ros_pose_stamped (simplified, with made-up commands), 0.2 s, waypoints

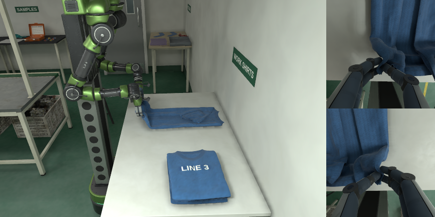R 228 -114 113, 8 7 -99, 0 -100 -7, 0, tips 0 -8 144, 12 6 146, -12 5 147. L 224 87 113, 9 -7 -99, -1 -100 7, 0, tips 0 8 144, 12 -5 148, -12 -4 146. Base. Camera 373 -1507 927, 1 87 -49, 100 -2 -3
right_pose: {position: {x: 0.2276, y: -0.1144, z: 0.1127}, orientation: {x: -0.999, y: -0.001, z: -0.042, w: 0.034}}
right_gripper: {position: 0.0000}
right_thumb: {thumb_x: 0.0000, thumb_y: -0.0080, thumb_z: 0.1440}
right_index: {index_x: 0.0115, index_y: 0.0062, index_z: 0.1460}
right_middle: {middle_x: -0.0115, middle_y: 0.0054, middle_z: 0.1471}
left_pose: {position: {x: 0.2240, y: 0.0874, z: 0.1133}, orientation: {x: 0.998, y: -0.002, z: 0.044, w: 0.037}}
left_gripper: {position: 0.0000}
left_thumb: {thumb_x: 0.0000, thumb_y: 0.0082, thumb_z: 0.1437}
left_index: {index_x: 0.0115, index_y: -0.0046, index_z: 0.1476}
left_middle: {middle_x: -0.0115, middle_y: -0.0037, middle_z: 0.1462}
base: {forward: 0.0000, left: 0.0000, turn_left: 0.000}

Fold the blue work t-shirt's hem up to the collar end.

right_pose: {position: {x: 0.2650, y: -0.1142, z: 0.1517}, orientation: {x: -0.999, y: 0.000, z: -0.040, w: 0.035}}
right_thumb: {thumb_x: 0.0000, thumb_y: 0.0211, thumb_z: 0.1252}
right_index: {index_x: 0.0115, index_y: -0.0171, index_z: 0.1325}
right_middle: {middle_x: -0.0115, middle_y: -0.0206, middle_z: 0.1315}
left_pose: {position: {x: 0.2607, y: 0.0879, z: 0.1528}, orientation: {x: 0.998, y: -0.002, z: 0.048, w: 0.035}}
left_thumb: {thumb_x: 0.0000, thumb_y: -0.0201, thumb_z: 0.1255}
left_index: {index_x: 0.0115, index_y: 0.0222, index_z: 0.1318}
left_middle: {middle_x: -0.0115, middle_y: 0.0205, middle_z: 0.1316}
base: {forward: -0.0003, left: -0.0004, turn_left: 0.000}
